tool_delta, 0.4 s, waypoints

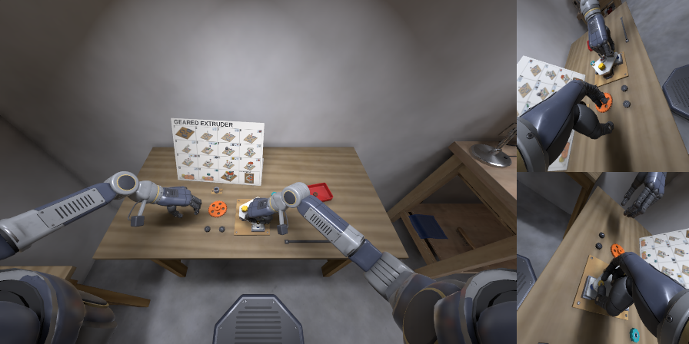R -1 673 305, 0 100 0, -99 0 17, 3, tips 17 33 107, 19 58 108, 7 45 65, -11 42 57, -22 42 52. L -258 606 312, 1 100 0, -94 1 -35, 39, tips 15 -20 124, 23 -74 125, 6 -74 125, -10 -40 66, -22 -39 59. Base. Head 0 50. Camera 734, 0 77 64, 100 0 0

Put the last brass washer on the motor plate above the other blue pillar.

R500500505500500500497t500503498i501496498m500500500r500500500l500500500 L500500500500500500499t500500500i500499500m500500500r500500500l500500500 B500500500
